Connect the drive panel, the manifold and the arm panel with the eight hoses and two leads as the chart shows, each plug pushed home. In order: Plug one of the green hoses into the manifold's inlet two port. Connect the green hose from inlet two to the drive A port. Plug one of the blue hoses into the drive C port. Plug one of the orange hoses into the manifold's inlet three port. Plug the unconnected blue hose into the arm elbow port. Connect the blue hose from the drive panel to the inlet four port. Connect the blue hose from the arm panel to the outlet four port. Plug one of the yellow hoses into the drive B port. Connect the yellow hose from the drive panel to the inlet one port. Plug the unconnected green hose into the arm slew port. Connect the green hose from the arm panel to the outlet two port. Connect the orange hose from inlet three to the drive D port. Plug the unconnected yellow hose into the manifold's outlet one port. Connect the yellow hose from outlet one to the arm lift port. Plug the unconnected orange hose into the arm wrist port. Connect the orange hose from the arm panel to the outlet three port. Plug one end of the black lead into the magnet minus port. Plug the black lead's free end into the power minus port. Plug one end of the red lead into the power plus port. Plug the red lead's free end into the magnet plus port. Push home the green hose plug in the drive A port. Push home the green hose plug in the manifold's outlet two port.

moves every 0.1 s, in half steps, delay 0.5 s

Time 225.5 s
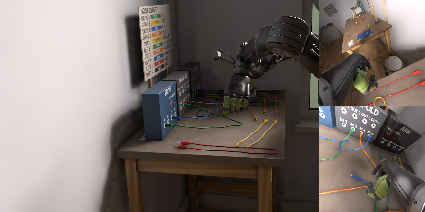C515 R590608691490598484417500556013t517527606i517567608m506543575r490540566l479539560e682557723 L545586555477597507531500595009t518470607i518436608m507457574r490460566l479461559e578521504

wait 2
R494506490500498500500
R488514481
R481522470500496500500
R477528463500494500500
R479530464500494500500
R484528472
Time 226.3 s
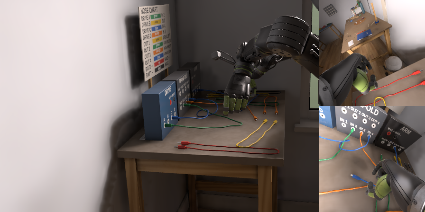C515 R590608690490598484417500556013t517527606i517567608m506543575r490540566l479539560e682557723 L545586555477597507531500595009t518470607i518436608m507457574r490460566l479461559e578521504

R492526486
R499524495
R501518498
R501512498
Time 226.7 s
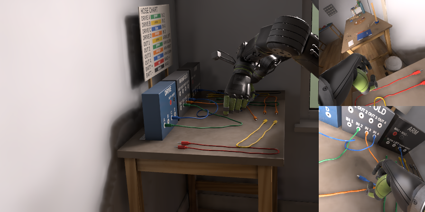C515 R586612685490598484416501554013t517527606i517567608m506543575r490540566l479539560e674554723 L545586555477597507531500595009t518470607i518436608m507457574r490460566l479461559e578521504

R500504500
hold
hold
Rt500505500i500495500
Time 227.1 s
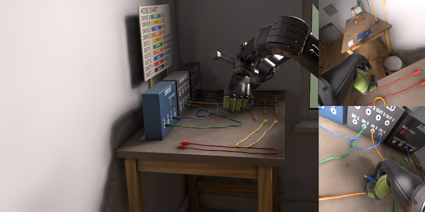C515 R584619681491598483415501552013t517527606i517567608m506543575r490540566l479539560e668554723 L545586555477597507531500595009t518470607i518436608m507457574r490460566l479461559e578521504

hold
Ri501495500
Ri501495500
Ri501495500
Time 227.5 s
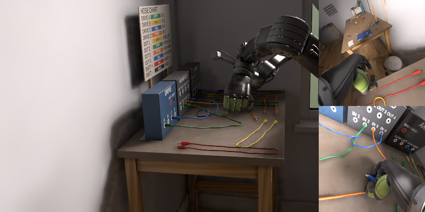C515 R584620681491598483415501552013t517527606i517567608m506543575r490540566l479539560e667555723 L545586555477597507531500595009t518470607i518436608m507457574r490460566l479461559e578521504

Rt500502500i500495500
Rt500503500i500495500
Rt500501500i500499500
Rt500505498i501494497m500500498r500500499l500500499
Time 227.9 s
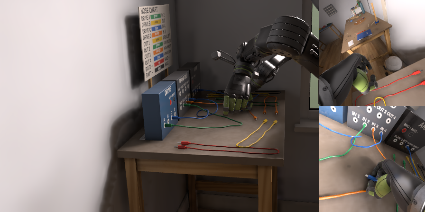C515 R584620681491598483415501552007t518531606i518562608m506543574r490540566l479539560e667555723 L545586555477597507531500595009t518470607i518436608m507457574r490460566l479461559e578521504

Rt501511494i502489493m500500497r500500497l500500497
Rt502515491i503485490m500500497
Rt502514492i503487491m500500497r500500497
Rt502515492i503486492m500500497r500500497l501500498
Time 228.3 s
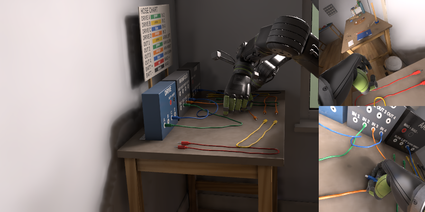C515 R584620681491598483415501552002t517533607i518558609m506543574r490540566l479539560e667555723 L545586555477597507531500595009t518470607i518436608m507457574r490460566l479461559e578521504

Rt502514493m500500497l501501498
Rm500500497r500500497l501501498
Rm500500497r500500497l500500498
R501494498
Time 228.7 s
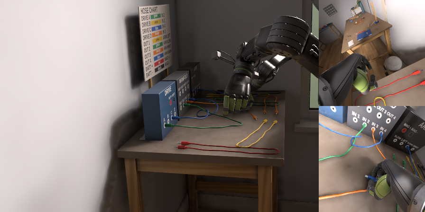C515 R584620681491598483415501552000t517535605i519556607m506543571r490540563l479540557e667555723 L545586555477597507531500595009t518470607i518436608m507457574r490460566l479461559e578521504

R501488498m500500497r500501497l500500498
R499476497500504500500
R494466494500510500500
R486462485500522500500m500501498r499501499l500501499
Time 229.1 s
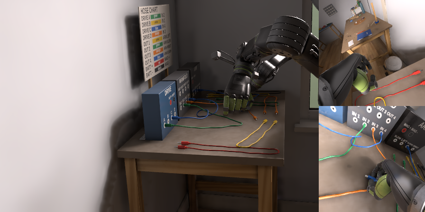C515 R584620681491598483415501552000t518535606i519556608m506544568r490540560l479540555e667555723 L545586555477597507531500595009t518470607i518436608m507457574r490460566l479461559e578521504

R479464476500536500500
R474470469500548500500
R471476467498554499500r500502499l500501499
R470476468498556499500
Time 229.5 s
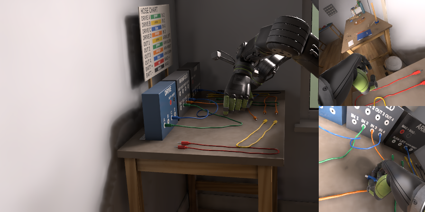C515 R584617681490598483416501554000t518535606i519556608m506544564r490541557l479540552e668554723 L545586555477597507531500595009t518470607i518436608m507457574r490460566l479461559e578521504

R469474474498556499500
R461468495498554499500
R453464516498552499500
R445462542498552499500
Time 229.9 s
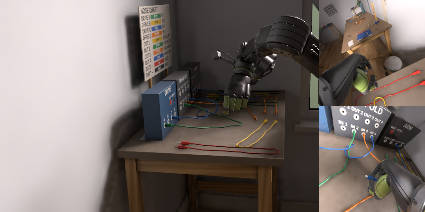C515 R579610676486598486435501576000t518535606i519556608m506545563r490542557l478541552e654548721 L545586555477597507531500595009t518470607i518436608m507457574r490460566l479461559e578521504

R437462563500552500500e465484472
R431466573500554500500e463488471
R431470573499554502500e457496467
R439476564499548502500
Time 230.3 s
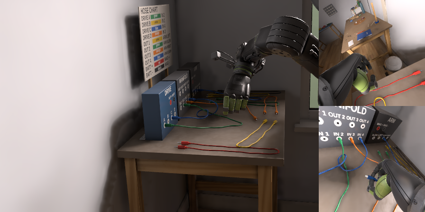C515 R570604673482598491472503596000t518535606i519556608m506545563r490543556l478542551e634542712 L545586555477597507531500595009t518470607i518436608m507457574r490460566l479461559e578521504

R448480553501538503500
R466486534502524501500
R483492518502512501500
hold
